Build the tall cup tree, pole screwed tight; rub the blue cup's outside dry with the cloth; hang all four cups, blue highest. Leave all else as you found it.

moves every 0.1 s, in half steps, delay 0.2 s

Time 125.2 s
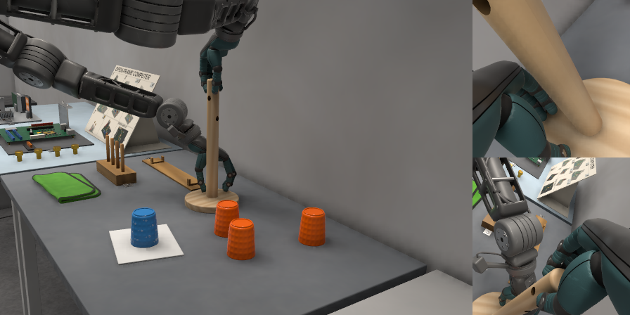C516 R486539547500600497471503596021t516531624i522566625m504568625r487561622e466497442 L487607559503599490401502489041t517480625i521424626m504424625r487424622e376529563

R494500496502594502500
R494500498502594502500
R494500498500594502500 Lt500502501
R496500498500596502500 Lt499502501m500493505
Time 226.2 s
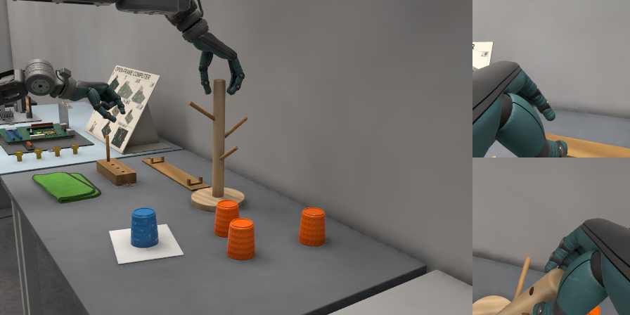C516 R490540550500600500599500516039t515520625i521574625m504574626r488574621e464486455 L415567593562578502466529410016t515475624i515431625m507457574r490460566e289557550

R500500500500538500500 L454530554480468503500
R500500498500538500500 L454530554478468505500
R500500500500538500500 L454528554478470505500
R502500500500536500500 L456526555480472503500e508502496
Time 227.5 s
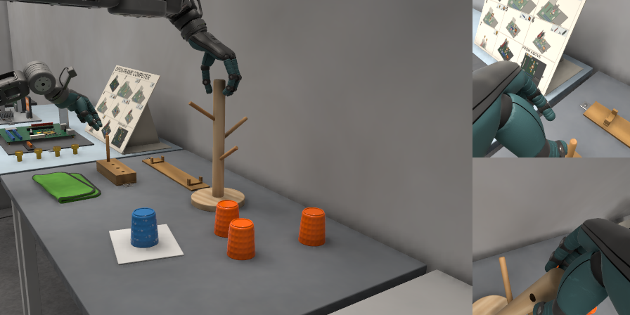C516 R490540550500600500593500462039t515520625i521574625m504574626r488574621e457487469 L396579614557582503505499400016t515475624i515431625m507457574r490460566e291559545

L526522491
L526528491
L518530495
L508530498
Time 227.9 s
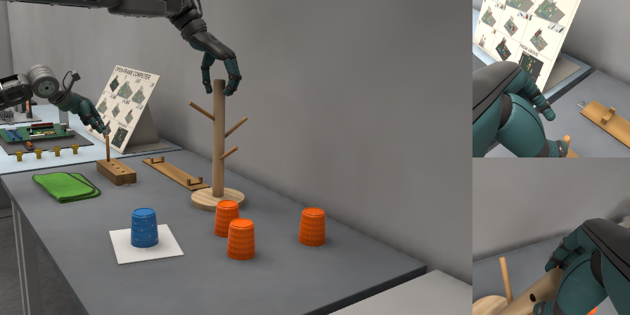C516 R490540550500600500593500463039t515520625i521574625m504574626r488574621e457487469 L400582613557582504506500400016t515475624i515431625m507457574r490460566e295561543

L502526500
L500520500
hold
L500504500
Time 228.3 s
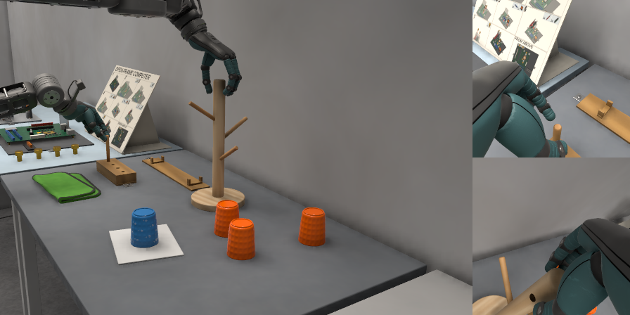C516 R490540550500600500593500463039t515520625i521574625m504574626r488574621e457487469 L402588612557582504506500400016t515475624i515431625m507457574r490460566e296561542

hold
hold
L502500500t500496500i500505500
L504500500
Lt500496500i500505500
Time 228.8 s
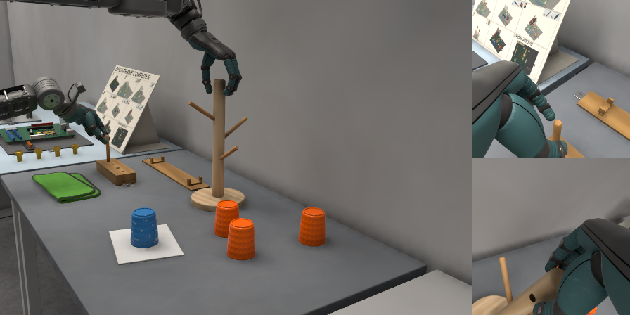C516 R490540550500600500593500463039t515520625i521574625m504574626r488574621e457487469 L402588612557582504506500400015t515474624i515432625m507457574r490460566e296561542

L502498500t500496500i500505500
Li500505500
Lt500497500i501505500
Lt500496500i501505500
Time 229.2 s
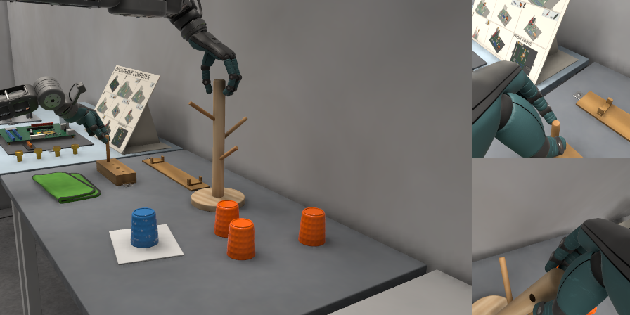C516 R490540550500600500593500463039t515520625i521574625m504574626r488574621e457487469 L403588612557582504506500400006t515469624i515439626m507457574r490460566e297561542

Li501505500
Lt500496500i501505500
Lt499500500i500502500
Lt500496499i500505498r500500499
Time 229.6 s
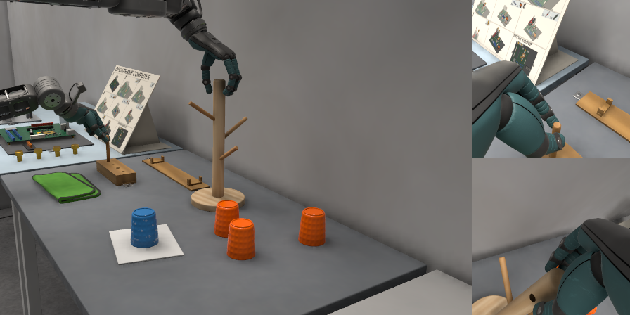C516 R490540550500600500593500463039t515520625i521574625m504574626r488574621e457487469 L403588612557582504506500400001t515466624i516444626m507457574r490460566e297561542

Lt501492497i501508496m500500497r500500497
Li501507497
Lt501491498i501508498m500500497r500500497
Lm500500497r500500497
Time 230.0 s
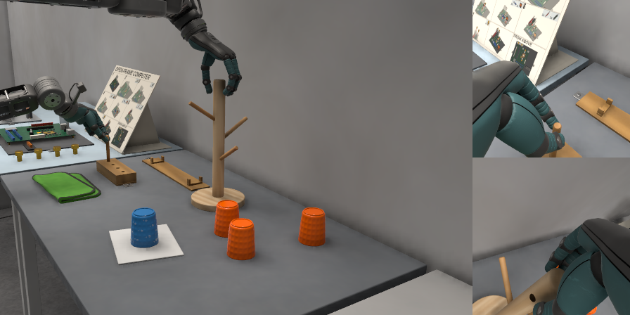C516 R490540550500600500593500463039t515520625i521574625m504574626r488574621e457487469 L403588612557582504506500400000t515465624i516445625m507457572r490460564e297561542

Lm500500497r500500497
Rt500507500i500494500m500494500r500494500 L500498500m500500497r500500497
Ri500488500m500488500r500489500 L500488500
R500498500t500507500m500493500 L500474500m500500497r500499497
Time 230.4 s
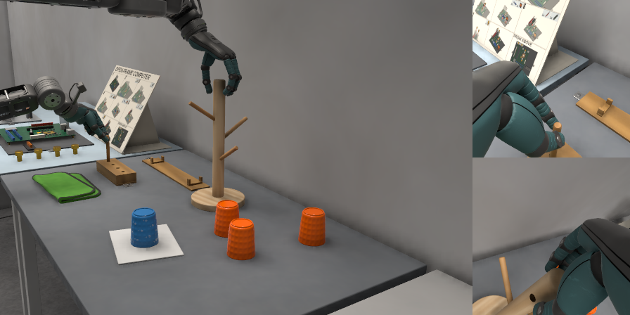C516 R490540550500600500593500463037t515521625i521573625m504573626r488573622e457487469 L403588612557582504506500400000t515465624i516445626m507457568r490460560e297561542

R502498498t500503500i500494500m500494500r500495500 L502456498e500498514
R502498498500498500500t501508498i500497499m500499499r500496500 L504444494502502500500
R500498500500488500500t502520494i500491497m500496498 L521436477510512500500m500499498r500499499
R500498500500476500500t503530489i500486494m500494496e513490478 L536434453518524499500
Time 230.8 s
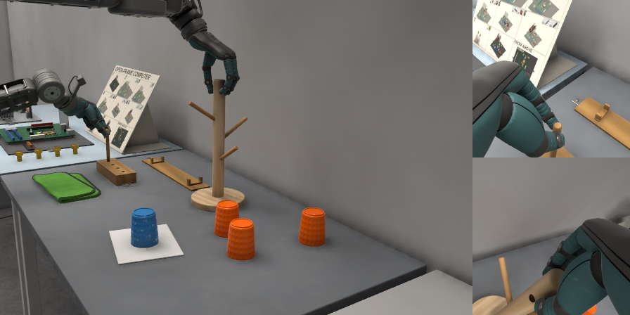C516 R491540550500600500593500463025t515525625i521565626m504564626r488563622e458487469 L403580612557582504506501400000t515465625i516445626m507457565r490459557e297561544

R502498500500468498500t502526491i499484495m500493497 L546438440522530499500e496496514
R502496500500464498500t502527491i499482494m500491497r500498500 L546442436522530499500e498492514
R500496502500460500500t502528489i499480493 L546446436524530497500e500490514
R500500500500460500500t502528490 L546456434522530497500e502498514
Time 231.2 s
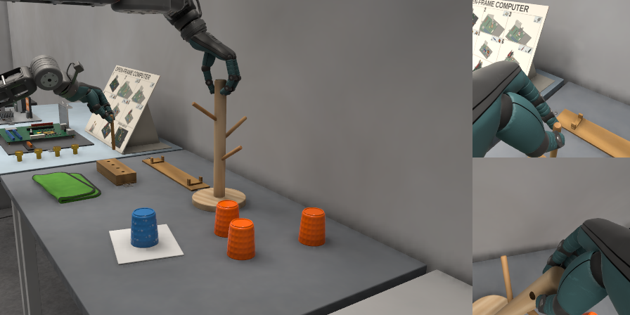C516 R491540550501600500598499482022t515529624i521566626m504565625r488561622e460485463 L411567601559581505488515402000t515465624i516445626m507456564r490458557e297560547

R498496500500460500500t502526491i499482494 L546456432522530499500e507498516
R498496500500462500500t502524492 L546454432522530499500e511498520
R500498502500462500500t502520493i499485495m501493497 L544454433524530497500
R502498502500460500500t501514496i499488497m501495498 L544456433522530497500
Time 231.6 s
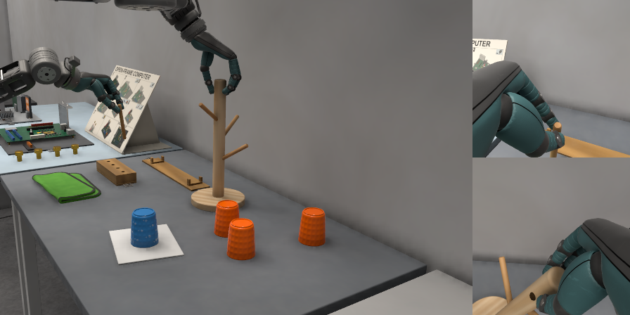C516 R490540550500600500599500510022t515529624i521566626m504564625r488559622e463484456 L421558587560580505468530410000t515465624i516445626m507456564r490458557e299560550

R500496500500460500500 L544456433522530499500
R500496500500462500500t501514496i499489497 L546454434522532499500
R500498500500462500500 L546454434522532497500e535494533
R502498500500462500500 L546456434522530497500e539494533
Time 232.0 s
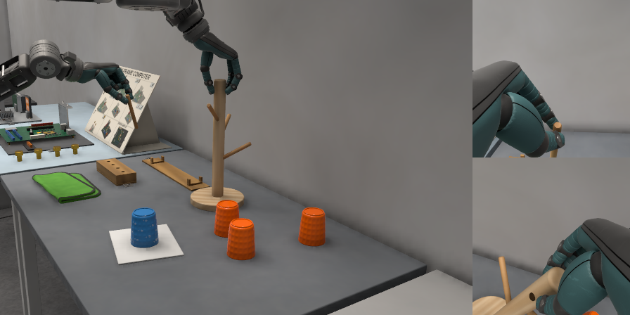C516 R490540550501600500593500537023t515528624i521566626m504565625r488559622e465485450 L430549574562578505451544425000t515465624i516445626m507456564r490458557e304560555

R500498500500460500500 L546458434522530499500
R500498500502460500500 L546462434524530499500
R500498500502462500500t502515496 L546464436524530499500
R500498500500462502500 L548466436522530497500
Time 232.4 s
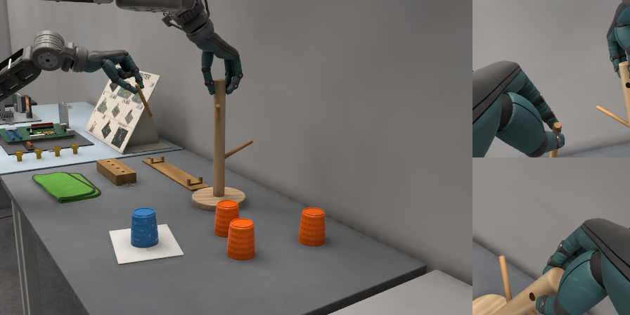C516 R490540550501600500579499562023t515528624i521566626m504565625r488559622e467485444 L439540560564577504437556445000t515465624i516445626m507456564r490458557e313559561

R502498500500462500500 L548468438522532497500
R502496500500460500500 L548470438522532499500
R500498500500460500500 L548470438522530499500e563476534
R500498500500462500500 L550470438522530499500
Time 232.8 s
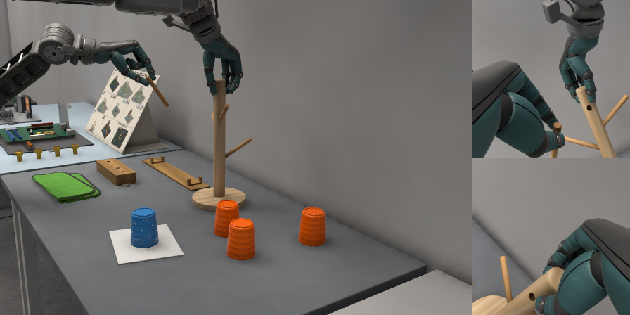C516 R490540550500600500559500581023t515527624i521566626m504564625r488559622e467487440 L449534547566575503429563470000t515465624i516445626m507456564r490458557e324556566

R500498500500462500500 L550470440522530497500
R500498500500462500500 L550472442522530497500
R502498500500464500500 L554480452520528499500
R500498500500470500500 L553490466516524499500
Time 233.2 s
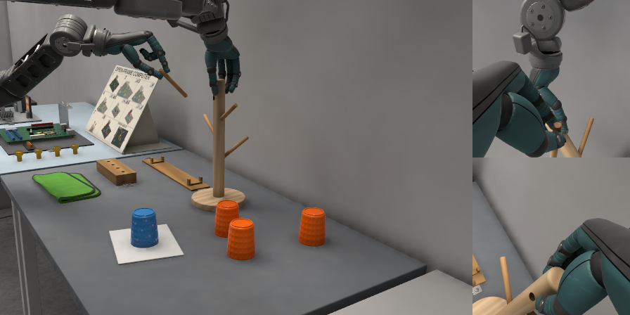C516 R490540550500600500535500594023t515527624i521566626m504564625r488559622e467488438 L459528535567574501426567496000t515465624i516445626m507456564r490458557e338550572

R500500500500482500500 L542504489510514498500
R500502500 L526514507504506500500
L512512510
hold
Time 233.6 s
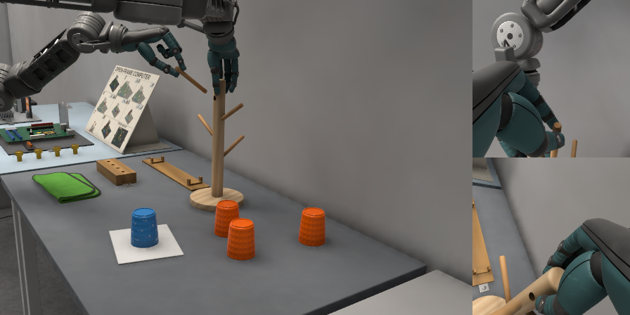C516 R490540550500600500521500598023t515527624i521566626m504564625r488559622e467490438 L468528531568574500427567510000t515465624i516445626m507456564r490458557e345546575

hold
hold
L502502504498502500500
R500500500 L506504510498502498500
L509508516498502498500
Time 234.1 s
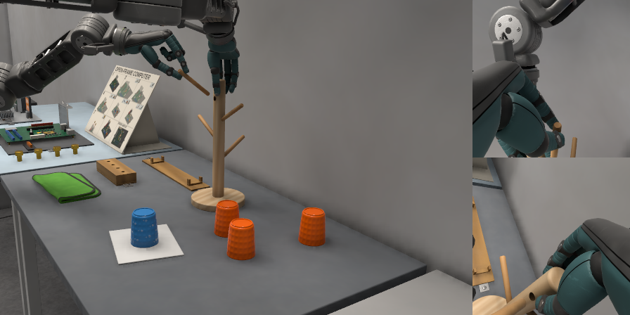C516 R490540550500600500521500598023t515527624i521566626m504564625r488559622e467490439 L469529532567574499427567510000t515465624i516445626m507456564r490458557e345545575

L511510516498504498500
L512508514
Rt500516496i500488497 L510508512
Rm500496499 L510508508
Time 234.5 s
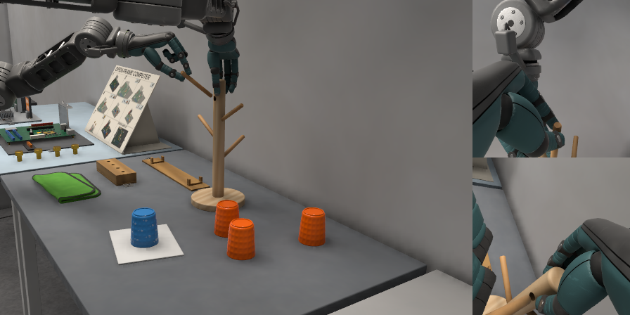C516 R490540550500600500521500598023t515527624i521566626m504564625r488559622e467490438 L471530535568573497428568510000t515465624i516445626m507456564r490458557e344544577

L510508508
Rt500515496i499488496 L508506506
Rt501517495i499487496m500495498 L504504504
L502504502
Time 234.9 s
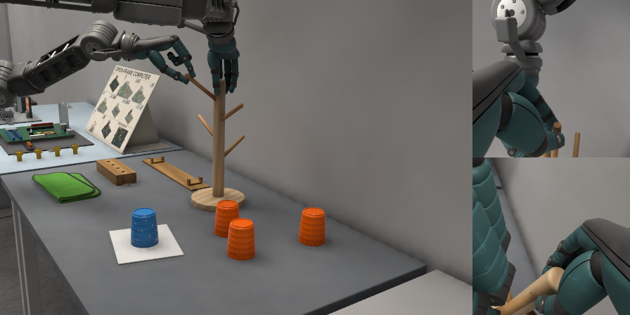C516 R490540550500600500521500598023t515527624i522566626m504564625r488559622e467490438 L472532537568573496428568510000t515465624i516445626m507456564r490458557e345544577

Rt501516495i499488496 L502502502
hold
hold
Rt501518495i499487496 L502502502
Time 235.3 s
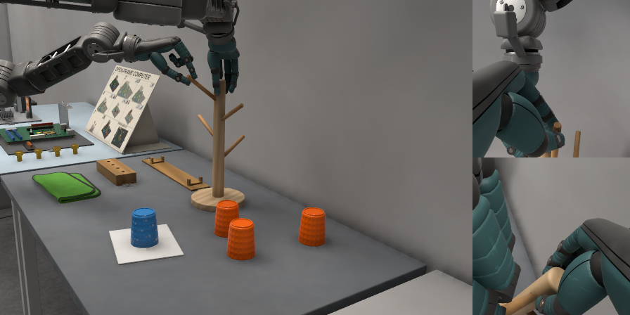C516 R490540550500600500521500598023t515527624i521565626m504564625r488559622e467490438 L473532537568573496428568510000t515465624i516445626m507456564r490458557e345544577

Rt501520495i500486496 L506506506
Rt501520494 L512510510
L514512510
Rt501519494 L512510508
Rt501521494i499485495m501495498 L508508508
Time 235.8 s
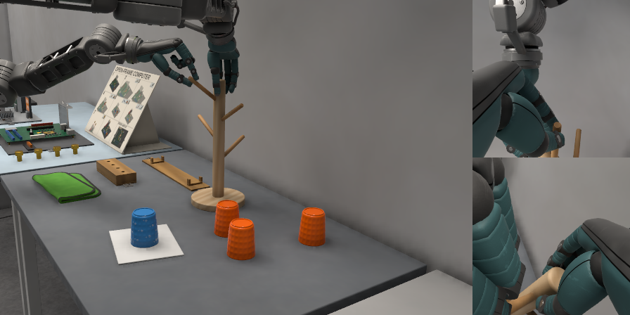C516 R490540550500600500521500598022t515528624i522566626m504564625r488559622e467490438 L475534539568573496428568510000t515465624i516445626m507456564r490458557e345544578

Rt501522493i498484495m501494498
hold
Rt501521493
Ri500485495
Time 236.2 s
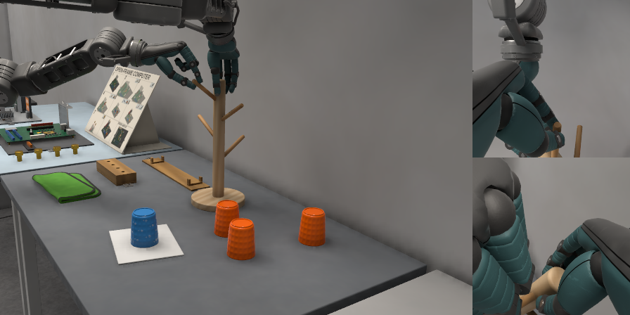C516 R490540550500600500521500598022t515528624i521566626m504564625r488559622e467490438 L476535540568573496428568510000t515465624i516445626m507456564r490458557e346543578

L502502500
L504502502
L504504504
hold
hold
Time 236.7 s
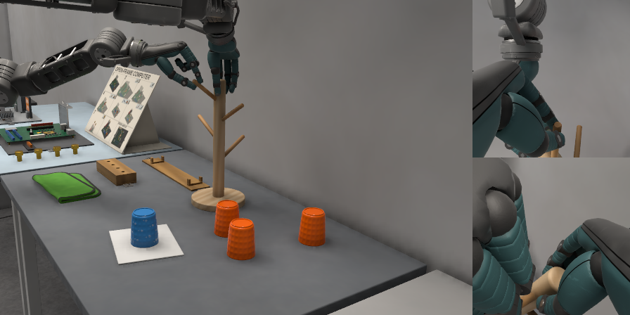C516 R490540550500600500521500598022t515528624i521566626m504565625r488559622e467490438 L476535540569573496428568510000t516465625i516445626m507456564r490458557e346543578

Rt502520494 L502504502t499492497
hold
L500500500
hold
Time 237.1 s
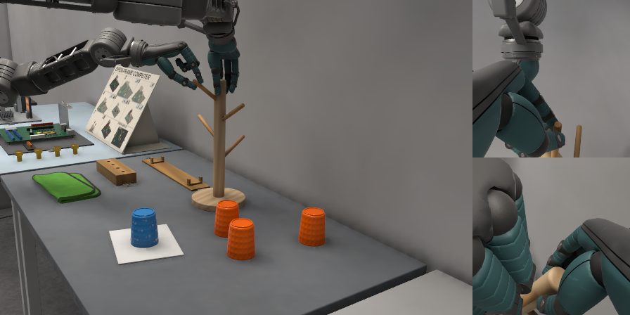C516 R490540550500600500521500598022t514528624i521566626m504565625r488559622e467490438 L476535540569573496428569510000t516465624i516445626m507456564r490458557e346543578

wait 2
L500500500
hold
Rt503520494i499484495
hold
Rt503519494i499485495m500494498
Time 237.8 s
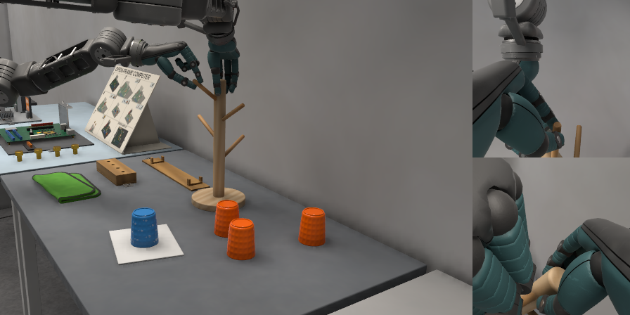C516 R490540550500600500521500598022t515528624i521566626m504565625r488559622e467490438 L476535540568573496428568510000t515465624i516445626m507456564r490458557e346543578

Rt501509498i499493498m500497499 Lt500496499i501504499
Rt500499500i500501500m500501500 Lt500501500i500499500
Rt500498500i500502500m500502500r500503500 Lt500502500i500498500
Rt500496500i500504500m500504500r500505500 Lt500504500i499496500
Rt500495500i500505500m500506500r500511500 Lt500512500i499486499m500500502r500501503
Rt501496500r500510500 Lt500522500i499476499m500500504r500501505
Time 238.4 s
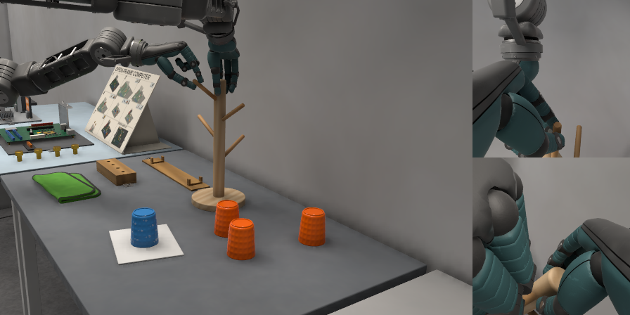C516 R490540550500600500521500598027t514526624i521568626m504567626r488561622e467490438 L476535540568573496428568510003t515467624i516443626m507456564r490458557e346543578

Rt501498500i500501500m500502500 Lt500516500i499480499m500501504r500502506
Lt500508500i500489500m499500506r500501505
Lm499500506r500501504
Rt500501500 Lm500500505
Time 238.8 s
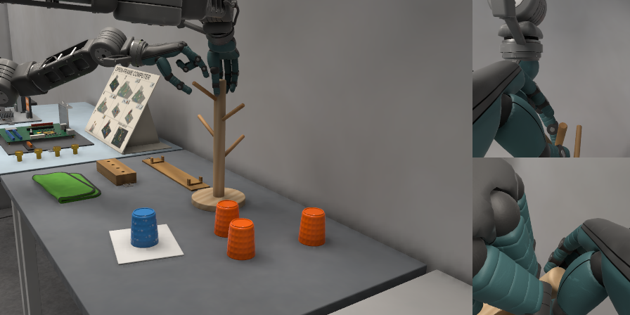C516 R490540550500600500521500598035t515522624i521572626m504572626r488571622e467490438 L476535540568573496428568510032t515486624i515421625m507456568r490460562e346543578

hold
Lr500500501
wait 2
L494496496
L486490490
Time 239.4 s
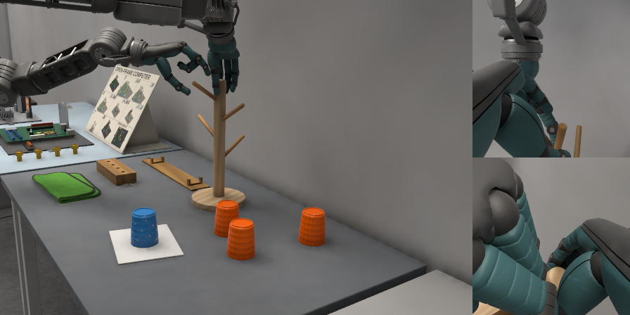C516 R490540550500600500521500598034t515523624i521572626m504571626r488572622e467490438 L476535540568573496428568510033t515486624i515420625m507456574r490460566e346543578

L467478485
L445464482
L422470493498496504500
L410490509498492508500
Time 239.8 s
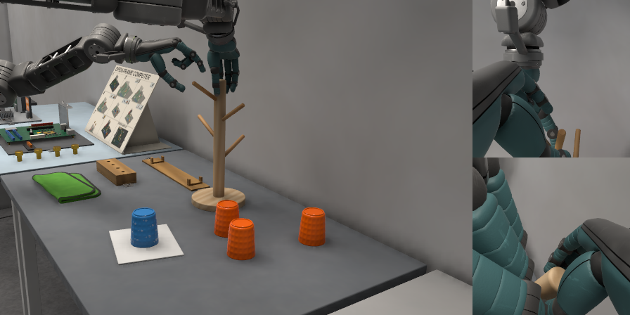C516 R490540550500600500521500598034t515523624i521572626m504571626r488572622e467490438 L470531537569573496428568510033t515486624i515420625m507456574r490460566e343544578

R498498500500494500500 L407520519496484514500
R498494500500486500500 L413546521493478520500
R498494500498480500500 L421564519491474526500e434522488
R498498502498476498500 L425572519489474528500e440518486
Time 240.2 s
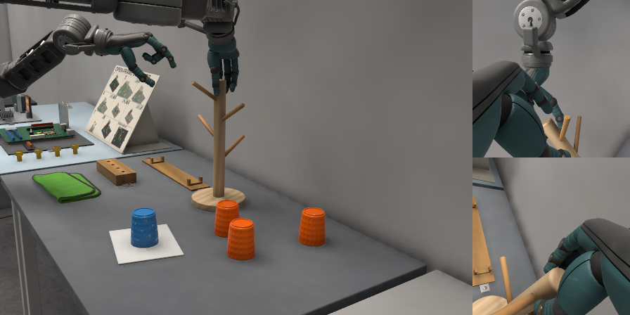C516 R490540550500600500517500599034t515523624i521571626m504571626r488572622e467490439 L451533540562578500422562501033t515486624i515420625m507456574r490460566e329548579

R498508504500480498500 L427574520491472528500e441518482
R498524500500490500500 L427576520491472526500e443516478
R500534498500500502500 L427574518491472526500
R500536500500504500500 L427574520491472526500
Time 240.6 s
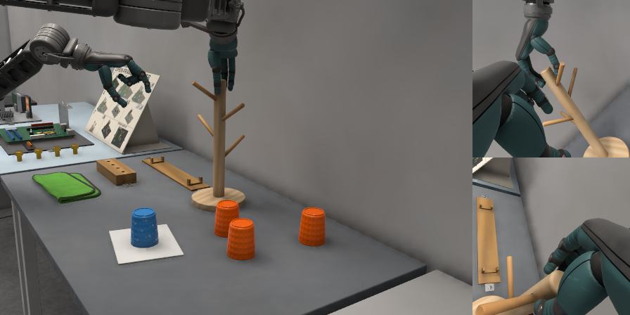C516 R490541550501600500504500600034t515523624i521571626m504571626r488572622e467492440 L435549544546589505413546481033t515486624i515420625m507456574r490460566e316552575

R500530502500510500500 L427574520491472528500
R500524500500520500500 L427576520491472528500
R500516500500528500500 L427574522491472526500
R502510500500532500500 L427574522491472526500e452498488
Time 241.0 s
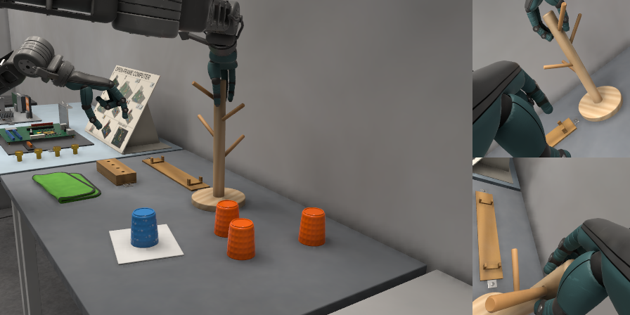C516 R489548551500600500511500599034t515523624i521571626m504571626r488572622e467494440 L420564548528596506412528461033t515486624i515420625m507456574r490460566e305553571

R500508500500530500500 L429574522491472526500e456496490
R502506502500526500500 L429576522491472528500
R500504500500516500500 L435568518491476524500
R500502500500508500500 L447554514493480520500
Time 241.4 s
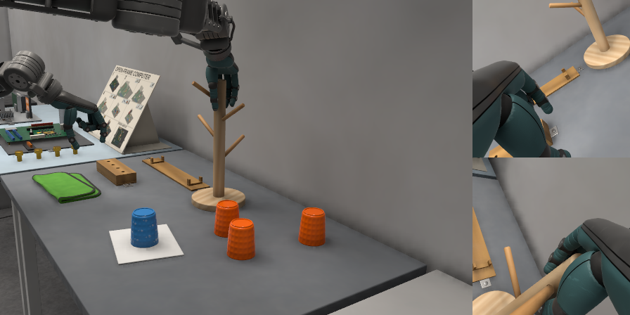C516 R490550550500600499532501595034t515523624i521571626m504571626r488572622e467493439 L404579552509600503419509443033t515486624i515420625m507456574r490460566e296553568

L468532509496488512500
L488514504
hold
hold
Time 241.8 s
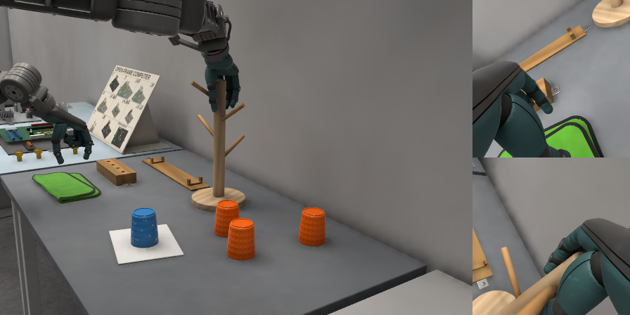C516 R490550550500600499535501594034t515523624i521571626m504571626r488572622e467493439 L396587554500600500424500435033t515486624i515420625m507456574r490460566e291552566

Rt500501500i500497500m500498500r500499500
Rt500511500i500493500m500489500r500489500
Rm500494500
Rt500505500i500493500m500494500r500495500
R500504500t501509497i499493498m500495498r500496500
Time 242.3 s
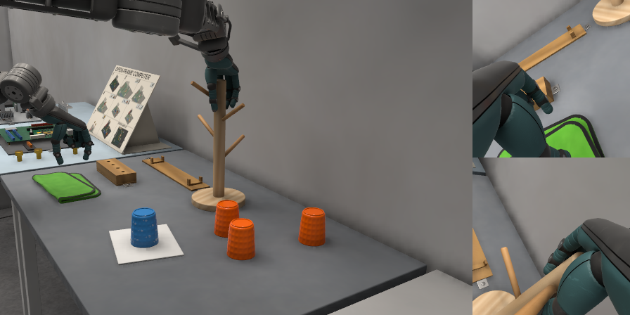C516 R490550550500600499535501594025t515527625i521567626m504567626r487566622e467493439 L396587554500600500424500435033t515486624i515420625m507456574r490460566e291552566

R500510500t502525491i499485495m500490496
R500514500t504534486i499481493m500488495
R500518500t504536485i499481493
R500524498t504538483i499479492m501488495
